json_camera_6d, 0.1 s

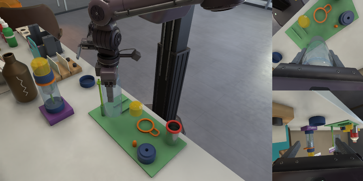R -256 -181 1055, -5 87 -50, 100 4 -3, 110. L -87 3 698, -1 76 65, 1 65 -76, 69. Base. Camera 1454, 1 -76 -65
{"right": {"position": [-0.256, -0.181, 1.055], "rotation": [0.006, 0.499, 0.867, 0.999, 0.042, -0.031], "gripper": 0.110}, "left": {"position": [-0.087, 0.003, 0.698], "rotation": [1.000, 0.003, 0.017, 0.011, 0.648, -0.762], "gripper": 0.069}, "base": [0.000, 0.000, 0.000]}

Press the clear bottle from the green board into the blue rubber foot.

{"right": {"position": [-0.256, -0.181, 1.055], "rotation": [0.007, 0.498, 0.867, 0.999, 0.041, -0.031], "gripper": 0.110}, "left": {"position": [-0.086, -0.045, 0.657], "rotation": [1.000, -0.001, 0.013, 0.010, 0.648, -0.761], "gripper": 0.059}, "base": [0.000, 0.000, 0.000]}
